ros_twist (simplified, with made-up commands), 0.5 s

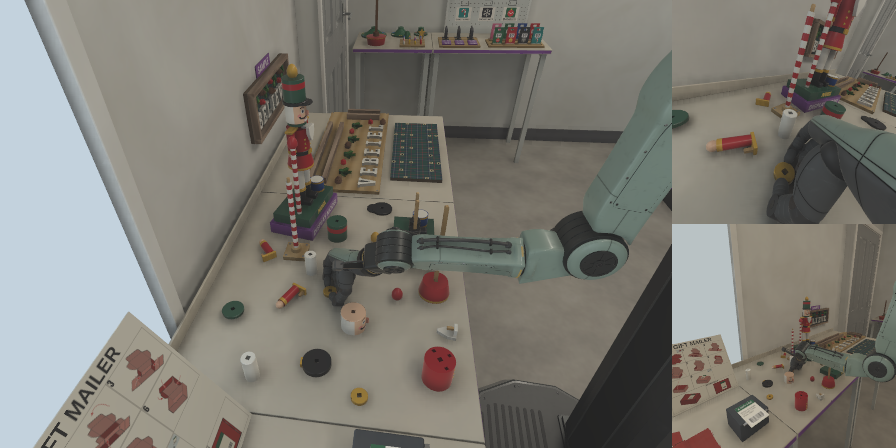R 624 -24 1, 33 18 -93, 47 -88 0, 14, tips 23 32 129, 23 78 130, 8 53 86, -13 48 77. Base. Camera 443 652 739, 18 -77 -61, -98 -20 -3

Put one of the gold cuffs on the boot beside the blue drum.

twist: {linear: {x: -0.007, y: -0.011, z: 0.056}, angular: {x: -0.01, y: 0.00, z: -0.02}}
gripper: {position: 0.000}
thumb: {thumb_x: -0.001, thumb_y: -0.008, thumb_z: 0.005}
index: {index_x: -0.002, index_y: 0.007, index_z: 0.006}
middle: {middle_x: 0.000, middle_y: 0.000, middle_z: -0.015}
ring: {ring_x: 0.000, ring_y: 0.002, ring_z: -0.010}
cmd_vel: {linear: {x: 0.000, y: 0.000}, angular: {z: 0.000}}
